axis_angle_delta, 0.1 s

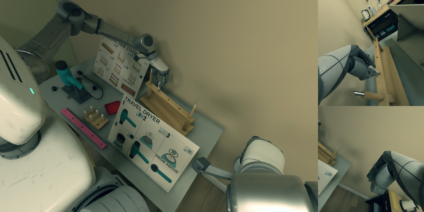R 367 -361 481, 23 -10 -97, 97 2 23, 0, tips 23 48 87, 19 51 134, 6 47 80, -10 43 71. L 658 126 209, -2 -8 -100, -19 98 -7, 3, tips 17 -42 134, 26 -63 136, 6 -58 135, -11 -46 61. Base. Camera 102 -264 861, 52 34 -78, 66 -75 11

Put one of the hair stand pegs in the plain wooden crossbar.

right position: 0.0 0.0 0.0; thumb: 0.0 0.0 0.0; index: 0.0 0.0 0.0; middle: 0.0 0.0 0.0; ring: 0.0 0.0 0.0
left position: 0.1 0.0 -0.1; gripper: 0.0; thumb: -0.2 -0.7 -0.2; index: -0.1 0.8 -0.3; middle: 0.0 0.0 0.0; ring: 0.0 0.1 0.0
base: 0.0 0.0 0.0
